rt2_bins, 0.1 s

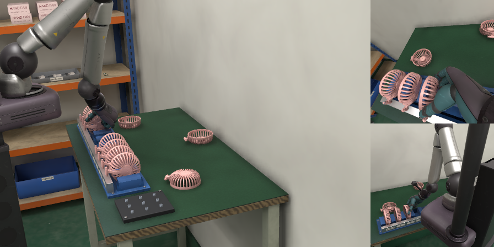R 364 81 845, -5 73 -69, 87 -31 -39, 62, tips 16 -6 125, 15 96 127, 6 45 63, -10 43 56, -22 42 51. Base. Camera -436 -1461 1408, 58 74 -32, 77 -63 -5

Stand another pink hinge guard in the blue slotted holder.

0 128 128 128 128 128 128 86 128 126 127 128 129 128 128 128 128 128 128 128 128 128 128 128 128 128
